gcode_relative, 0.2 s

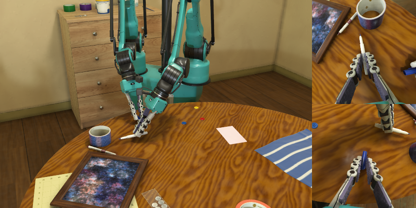R 451 41 37, 35 39 -85, 71 -70 -2, 14. L 576 96 39, 39 -39 -83, -72 -69 -1, 10. Camera 1571 554 710, -83 -32 -45, -36 93 0

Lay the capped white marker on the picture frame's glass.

T1 G91 G1 X34.9 Y-15.9 Z21.8 A2.6 B3.2 C3.5 S0.3
T2 G91 G1 X22.2 Y10.0 Z25.2 A1.8 B-3.9 C-13.8 S0.0
